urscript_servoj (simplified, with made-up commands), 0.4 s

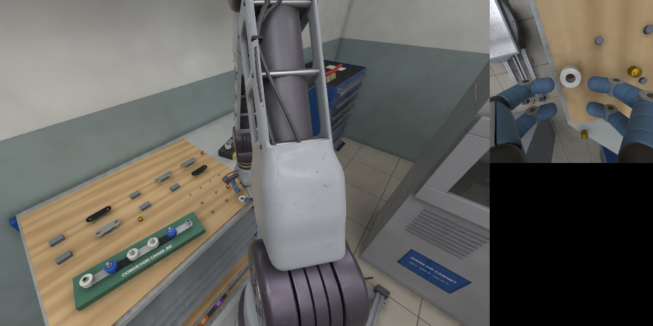R joints 38 32 133 1 14 -28, 567 -242 34, 0 0 -100, 98 -18 0, 38, tips 18 -27 131, 18 27 131, -18 27 131, -18 -27 130. Torso joints 464. Base. Camera 242 127 604, 51 -57 -65, -74 -67 0
servoj([0.6617, 0.5658, 2.3240, 0.0115, 0.2504, -0.4870])
rq_move(178)
set_thumb([0.018, -0.027, 0.131])
set_index([0.018, 0.027, 0.131])
set_middle([-0.018, 0.027, 0.131])
set_ring([-0.018, -0.027, 0.130])
set_torso([0.464])
set_base([0.000, 0.000, 0.0000])

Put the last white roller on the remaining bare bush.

servoj([0.6595, 0.5938, 2.3221, 0.0022, 0.2225, -0.4759])
rq_move(179)
set_thumb([0.018, -0.026, 0.131])
set_index([0.018, 0.026, 0.131])
set_middle([-0.018, 0.026, 0.131])
